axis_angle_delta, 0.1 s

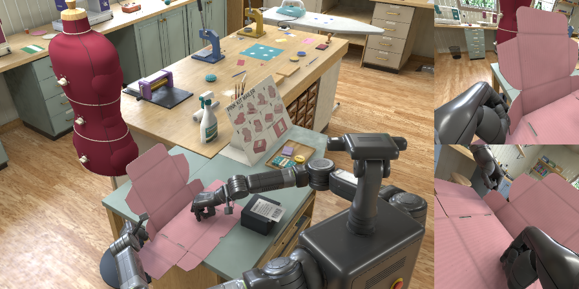R 554 202 855, 15 19 -97, 59 77 24, 0, tips 21 44 80, 18 45 124, 6 43 74, -10 40 66, -22 39 60. L 561 412 889, 21 -63 -75, -96 -29 -2, 0, tips 21 -44 80, 18 -49 125, 6 -44 74, -10 -40 67, -22 -38 60. Base. Camera -371 625 1920, 71 -39 -58, -50 -87 -2

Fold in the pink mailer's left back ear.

right position: 0.2 -0.6 -1.6; rotation: -0.78 0.51 0.37 5.3; thumb: 0.1 0.1 0.0; index: -0.2 -0.2 -0.1; middle: 0.0 0.0 0.1; ring: 0.0 0.0 0.0; little: 0.0 0.0 0.0
left position: -0.4 -3.1 1.2; rotation: 0.49 -0.20 0.85 4.7; thumb: 0.0 -0.1 0.0; index: -0.1 0.0 0.0; middle: 0.0 0.0 0.0; ring: 0.0 0.0 0.0; little: 0.0 0.0 0.0
base: 0.0 0.0 0.0
